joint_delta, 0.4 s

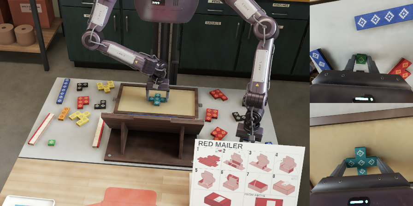R joints 20 24 -88 96 -52 -63 137, 170 -17 14, 0 0 -100, 0 -100 0, 89. L joints 64 44 -122 57 -37 8 100, 458 410 1, 0 0 -100, -22 -98 0, 36. Torso joints 930. Base. Camera 1594 49 1204, -76 -4 -65, -8 100 2

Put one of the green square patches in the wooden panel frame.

R498501504503495498503512 L503503500504498499500487 B500500500
